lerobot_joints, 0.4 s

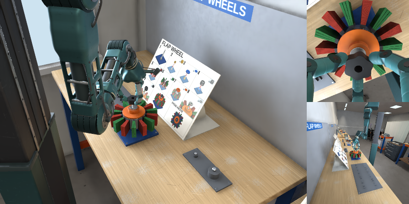R joints -75 -6 124 -10 -79 -165, 177 302 158, -1 0 -100, -52 -86 0, 39, tips 0 -26 152, 24 14 152, -25 14 152. Torso joints 832. Base. Camera 244 -615 765, 1 83 -56, 100 -1 0
{"j1.pos": -75.2, "j2.pos": -5.7, "j3.pos": 123.7, "j4.pos": -10.0, "j5.pos": -79.3, "j6.pos": -165.1, "grip.pos": 26, "thumb_x.pos": 0.0, "thumb_y.pos": -26.5, "thumb_z.pos": 152.1, "index_x.pos": 24.5, "index_y.pos": 14.1, "index_z.pos": 151.9, "middle_x.pos": -24.9, "middle_y.pos": 14.4, "middle_z.pos": 151.8, "t1.pos": 831.9, "forward.pos": 0.0, "left.pos": 0.0, "turn_left.pos": 0.0}

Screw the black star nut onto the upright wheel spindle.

{"j1.pos": -75.4, "j2.pos": -6.4, "j3.pos": 121.3, "j4.pos": -10.5, "j5.pos": -76.4, "j6.pos": -164.0, "grip.pos": 17, "thumb_x.pos": 0.0, "thumb_y.pos": -10.7, "thumb_z.pos": 145.8, "index_x.pos": 4.7, "index_y.pos": 2.8, "index_z.pos": 142.5, "middle_x.pos": -6.0, "middle_y.pos": 3.4, "middle_z.pos": 142.8, "t1.pos": 832.0, "forward.pos": 0.0, "left.pos": 0.0, "turn_left.pos": 0.0}
